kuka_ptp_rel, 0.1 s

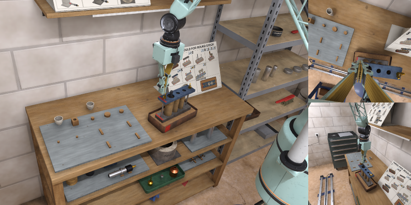R joints -30 37 117 1 26 19, 611 335 211, -1 0 -100, 17 -99 -1, 0. Torso joints 235. Camera -273 1015 947, 65 -47 -59, -51 -85 11

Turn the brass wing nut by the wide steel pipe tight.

PTP_REL {A1 -0.66, A2 -0.64, A3 1.40, A4 -0.01, A5 -0.76, A6 0.67}
